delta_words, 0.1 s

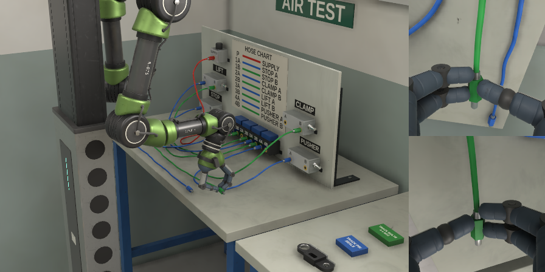R 42 881 1828, 25 97 2, 86 -23 46, 5, tips 0 -11 129, 12 10 130, -12 12 131. L -317 867 2489, 0 98 19, -89 9 -45, 4, tips 0 9 126, 12 -11 131, -12 -13 131. Base. Camera 1776, 0 35 94, 100 1 0

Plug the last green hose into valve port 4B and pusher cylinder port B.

R right 31 up 32 away 6 tipnear 1 ccw 1 tipright 8 close 5t500508495i500493496m500491495 L right 23 up 57 near 13 tipaway 7 cw 3 tipleft 4 close 4t500487491i500514491m500515491 B500500500
